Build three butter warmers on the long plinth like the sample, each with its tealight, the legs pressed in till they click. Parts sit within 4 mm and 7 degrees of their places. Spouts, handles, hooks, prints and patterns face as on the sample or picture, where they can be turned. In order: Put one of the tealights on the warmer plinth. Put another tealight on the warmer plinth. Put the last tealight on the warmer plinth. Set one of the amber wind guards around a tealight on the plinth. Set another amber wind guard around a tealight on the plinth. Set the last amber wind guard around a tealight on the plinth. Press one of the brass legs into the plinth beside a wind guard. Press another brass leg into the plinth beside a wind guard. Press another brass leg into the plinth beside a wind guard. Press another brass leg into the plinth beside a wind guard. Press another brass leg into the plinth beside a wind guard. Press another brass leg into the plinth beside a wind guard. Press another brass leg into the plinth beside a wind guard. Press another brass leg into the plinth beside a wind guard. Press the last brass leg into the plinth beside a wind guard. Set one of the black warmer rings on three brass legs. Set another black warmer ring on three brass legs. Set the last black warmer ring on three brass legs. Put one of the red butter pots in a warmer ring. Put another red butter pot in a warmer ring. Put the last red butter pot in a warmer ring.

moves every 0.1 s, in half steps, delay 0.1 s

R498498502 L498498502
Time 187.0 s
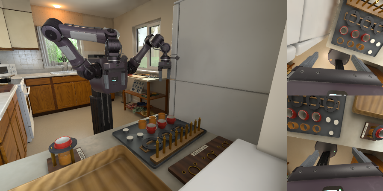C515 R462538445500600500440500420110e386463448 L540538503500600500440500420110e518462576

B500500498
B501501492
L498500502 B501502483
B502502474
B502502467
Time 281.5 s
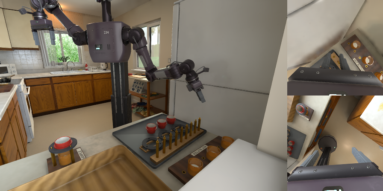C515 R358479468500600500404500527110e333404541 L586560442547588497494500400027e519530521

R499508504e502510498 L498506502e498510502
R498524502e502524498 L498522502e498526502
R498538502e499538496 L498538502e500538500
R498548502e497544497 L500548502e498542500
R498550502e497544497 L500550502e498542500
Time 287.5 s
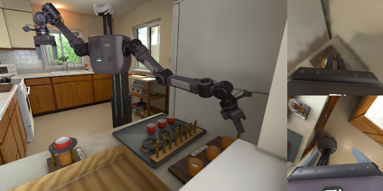C515 R358500468500600500404500527110e333425541 L614585396547588494487500401012e534528471

L497510503
hold
hold
hold
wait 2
L497494503
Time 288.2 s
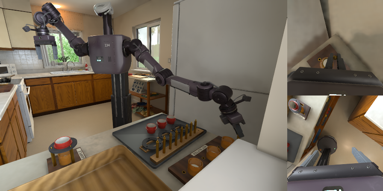C515 R358500468500600500404500527110e333425541 L614587395547588494487500401012e534528471

hold
hold
hold
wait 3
L498502502498500500500
L498510502
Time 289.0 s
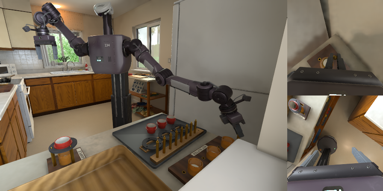C515 R358500469500600500404500527110e333425541 L614587395547588494487500401012e534528471

L498514502
L498514502
L498512502
L497508503
L497502503
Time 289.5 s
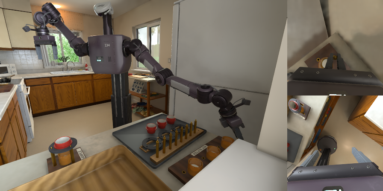C515 R358500469500600500404500527110e333425541 L614591395547588494487500401012e534527470

hold
hold
hold
L499508504
L499516504
L499522504
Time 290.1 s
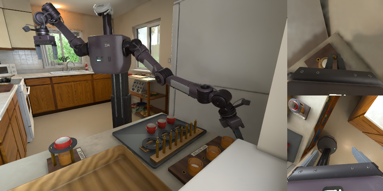C515 R357500469500600500404500527110e333424541 L614592395547588493487499401012e534527469

L500526502
L500528502
hold
hold
L499518504
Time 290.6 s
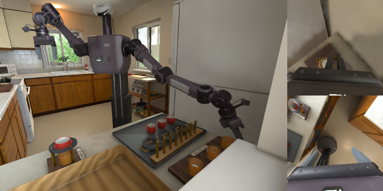C515 R357500469500600500404500527110e333424541 L614592395548588494488499401012e534525468

L499508504
L499500504
L497494505
L497492503
hold
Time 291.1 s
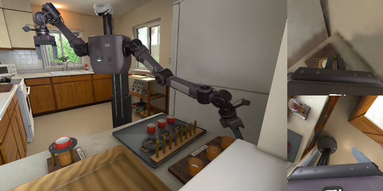C515 R358500468500600500404500527110e333425541 L614592395547588494487500401012e533528470

hold
hold
L498494502
L498496502498500502515
hold
L497498503
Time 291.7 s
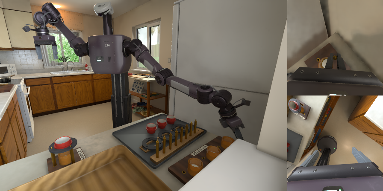C515 R358500469500600500404500527110e333425541 L614592395547588494487500401012e534527470

hold
hold
hold
L497496505500500500500
L499486504
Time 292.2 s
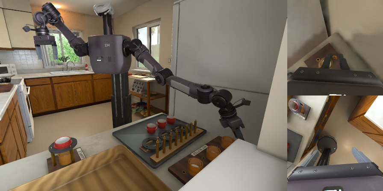C515 R358500469500600500404500527110e333425541 L614592395546588493487499401027e533527470

L497476505
L492462510
L484454518
L474452531
L463458543500498502500
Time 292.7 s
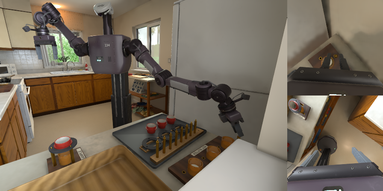C515 R358500468500600500404500527110e333425541 L612584397547588493487499401027e533531474

L451464556501498504500
L441470565501498506500
L435478572502498508500
L432484577502498508500
L430490578502496508500
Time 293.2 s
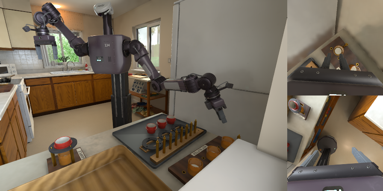C515 R358500469500600500404500527110e333424541 L596575414542590494489499401027e527545495

L431496575501496506500
L436502570501498506500
L446510562501498506500
L459520544
L474526529
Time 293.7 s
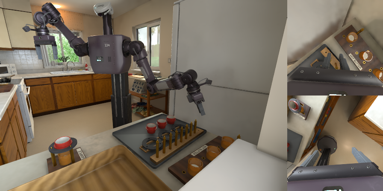C515 R358500469500600500404500527110e333424541 L580575433538592496491499400027e519551512

L487526515
L495520505
L498510502
hold
hold
